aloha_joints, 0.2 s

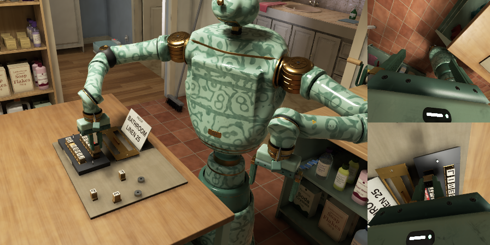R joints 74 63 -81 102 107 -97 0, 455 -347 86, 0 0 -100, 93 -36 0, 20. L joints 77 70 -70 121 123 -116 89, 395 322 182, 0 0 -100, 0 -100 0, 110. Torso joints 348. Base. Camera 1166 506 799, -73 -47 -49, -56 83 4
[1.338, 1.216, -1.230, 2.119, 2.151, -2.020, 1.551, 1.00, 1.287, 1.092, -1.420, 1.776, 1.869, -1.694, 0.000, 0.18, 0.348, 0.000, 0.000, 0.000]

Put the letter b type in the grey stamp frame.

[1.338, 1.216, -1.230, 2.119, 2.151, -2.020, 1.552, 1.00, 1.259, 1.081, -1.422, 1.757, 1.836, -1.661, -0.020, 0.08, 0.348, 0.000, 0.000, 0.000]
